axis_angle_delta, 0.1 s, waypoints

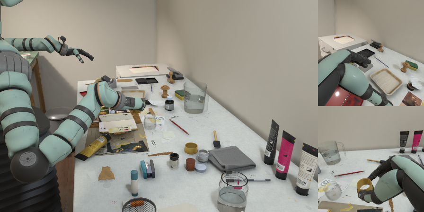R 446 -341 174, 49 59 -65, 77 -64 0, 14, tips 13 20 105, 12 55 105, 5 38 53. L 516 263 242, 47 -67 -57, -82 -58 0, 81, tips 13 10 103, 18 -89 104, 3 -90 105. Base. Camera -68 -1162 575, 56 74 -37, 80 -60 0

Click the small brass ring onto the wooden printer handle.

right position: 0.0 -0.1 0.0; rotation: 0.14 -0.12 -0.98 0.4; gripper: 0.0; thumb: 0.1 1.7 -0.4; index: 0.2 -1.5 -0.5; middle: 0.0 0.0 0.1
left position: 0.0 0.0 0.0; rotation: -0.31 0.20 -0.93 0.7; gripper: 7.6; thumb: 0.0 0.0 0.0; index: -0.3 0.0 0.0; middle: 0.0 2.9 -0.8
